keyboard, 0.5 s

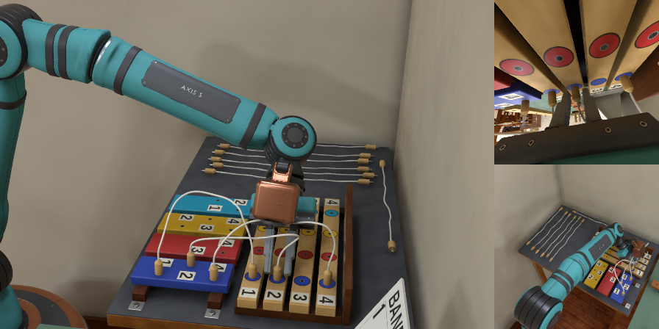R 50 584 818, -11 71 -69, 99 0 -16, 22. Base. Camera 642, 0 43 90, 100 0 0

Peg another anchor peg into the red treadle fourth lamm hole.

> r24 w15 i2 q3 x1
